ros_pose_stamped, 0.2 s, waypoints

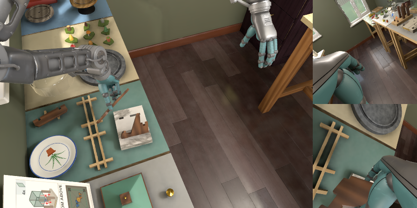R 107 -291 110, 45 -44 -78, -29 76 -59, 37, tips 15 11 124, 15 82 126, 6 45 63, -10 43 56. L 516 19 268, 0 -10 -100, -72 69 -7, 96, tips 15 12 123, 21 -106 124, 4 -106 125, -13 -107 122. Base. Camera 481 -668 837, -25 51 -82, 90 43 -1
right_pose: {position: {x: 0.1070, y: -0.2906, z: 0.1103}, orientation: {x: -0.210, y: 0.920, z: -0.279, w: 0.180}}
right_gripper: {position: 0.0375}
right_thumb: {thumb_x: 0.0151, thumb_y: 0.0110, thumb_z: 0.1244}
right_index: {index_x: 0.0150, index_y: 0.0823, index_z: 0.1256}
right_middle: {middle_x: 0.0062, middle_y: 0.0447, middle_z: 0.0631}
right_ring: {ring_x: -0.0101, ring_y: 0.0427, ring_z: 0.0556}
left_pose: {position: {x: 0.5158, y: 0.0186, z: 0.2683}, orientation: {x: 0.394, y: -0.918, z: 0.045, w: 0.018}}
left_gripper: {position: 0.0960}
left_thumb: {thumb_x: 0.0150, thumb_y: 0.0120, thumb_z: 0.1231}
left_index: {index_x: 0.0211, index_y: -0.1056, index_z: 0.1242}
left_middle: {middle_x: 0.0040, middle_y: -0.1062, middle_z: 0.1253}
left_ring: {ring_x: -0.0126, ring_y: -0.1069, ring_z: 0.1215}
base: {forward: 0.0000, left: 0.0000, turn_left: 0.000}

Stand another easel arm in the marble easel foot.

right_pose: {position: {x: 0.1204, y: -0.2864, z: 0.1159}, orientation: {x: -0.128, y: 0.936, z: -0.265, w: 0.194}}
right_gripper: {position: 0.0225}
right_thumb: {thumb_x: 0.0162, thumb_y: 0.0320, thumb_z: 0.1214}
right_index: {index_x: 0.0169, index_y: 0.0619, index_z: 0.1230}
right_middle: {middle_x: 0.0062, middle_y: 0.0448, middle_z: 0.0632}
right_ring: {ring_x: -0.0101, ring_y: 0.0425, ring_z: 0.0558}
left_pose: {position: {x: 0.5159, y: 0.0186, z: 0.2684}, orientation: {x: 0.394, y: -0.918, z: 0.045, w: 0.018}}
